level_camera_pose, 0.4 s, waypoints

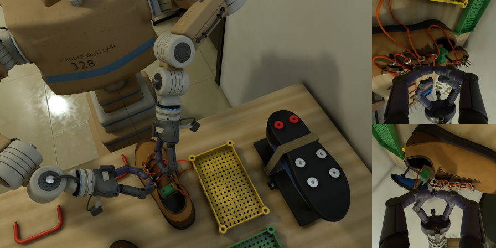R -126 657 199, 79 57 20, -52 47 71, 12, tips 0 -15 130, 0 14 130. L -94 663 218, -14 71 -70, 47 -57 -67, 0, tips 0 8 130, 0 -8 131. Base. Camera 794, -5 88 48, 100 5 0
R469664300579557520448547571012t500500500i500500500 L476666305486571430547443433000t500500500i500500500 B500500500

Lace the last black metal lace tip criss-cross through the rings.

R469664300579557520448547572013t500500501i500500501 L476666305486570430546442433000t500487491i500520484
